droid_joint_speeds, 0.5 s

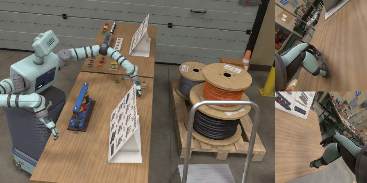R joints 126 100 -100 111 -123 78 -146, 561 -380 972, 0 0 -100, 97 -26 0, 66, tips 12 0 105, 18 79 106, 3 79 105. L joints 91 78 -86 73 126 -43 -8, 674 382 817, 3 -1 -100, -91 42 -3, 21, tips 13 -16 90, 14 -63 91, 5 -37 62. Torso joints 126. Base. Camera 1469 -1171 2085, -37 73 -58, 87 49 6

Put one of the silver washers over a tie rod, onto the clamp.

[0.00, 0.00, 0.00, 0.00, 0.00, 0.00, 0.00, 0.19, 0.000, 0.000, 0.000, 0.000, 0.000, 0.000, 0.000, 0.000, 0.000, 0.01, -0.01, 0.00, -0.01, 0.02, -0.04, 0.01, 0.85, 0.002, -0.011, -0.001, 0.002, 0.017, -0.001, 0.000, 0.000, 0.000, 0.000, 0.000, 0.000, 0.000]
